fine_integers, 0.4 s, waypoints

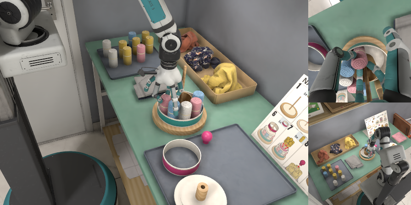R 497 -212 903, 0 0 -100, 97 24 0, 38, tips 0 -27 145, 89 -29 145, 16 22 146, -15 22 146, -89 -29 145. Base. Camera 91 -933 1574, 34 69 -65, 91 -42 3
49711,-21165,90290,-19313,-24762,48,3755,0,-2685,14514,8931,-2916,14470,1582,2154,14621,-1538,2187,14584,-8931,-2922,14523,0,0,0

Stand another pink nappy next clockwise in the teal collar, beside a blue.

49711,-21165,90290,-19269,-24749,-50,3718,0,-2787,14542,8985,-2876,14494,1661,2145,14623,-1568,2266,14614,-8919,-2927,14530,9,-6,0
